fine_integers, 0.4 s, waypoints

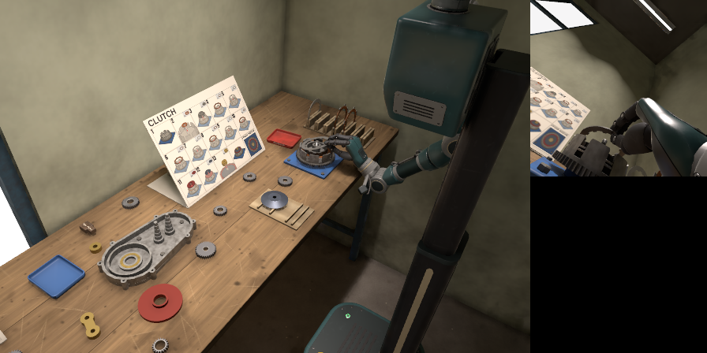R 368 -238 93, 100 2 -10, 10 4 99, 0, tips 15 40 125, 23 52 126, 7 52 126, -10 43 56, -22 42 51. Base. Camera -135 881 861, 45 -65 -61, -81 -58 2
36782,-23824,9279,12384,13137,11445,0,1543,4038,12457,2342,5232,12603,716,5178,12592,-1003,4303,5585,-2201,4194,5103,0,0,0

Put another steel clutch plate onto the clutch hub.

36677,-23812,8574,12392,13158,11443,0,1713,5528,11928,2158,4448,12310,591,4393,12197,-1014,4327,5574,-2148,4151,5134,-4,-3,0
